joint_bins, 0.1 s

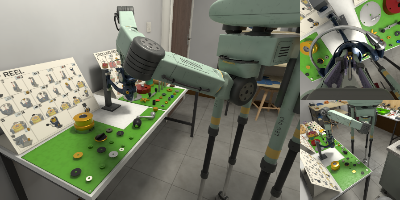R joints 5 107 69 99 68 107 152, 469 -392 213, 0 0 -100, -99 -12 0, 12. Torso joints 603. Base. Camera 791 367 431, -46 -79 -41, -87 50 1

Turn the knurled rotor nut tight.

129 127 127 128 129 129 138 27 128 128 128 128
